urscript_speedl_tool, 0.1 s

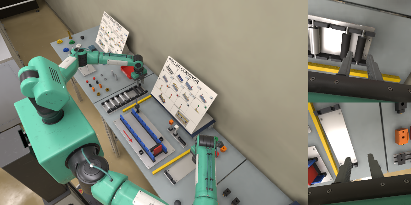R 207 1038 455, -1 100 -1, 53 -1 -85, 36. L -121 1141 1131, 0 100 0, 80 0 60, 31. Base. Camera 1217, -1 77 64, 100 1 0

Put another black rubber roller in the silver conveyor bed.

speedl(in_tool([0.000, 0.000, 0.000, 0.00, 0.00, 0.00]), a=5) # right
rq_move(172) # right
speedl(in_tool([-0.008, 0.003, 0.117, 0.00, 0.00, 0.00]), a=5) # left
rq_move(184) # left
set_base([0.000, 0.000, 0.00])
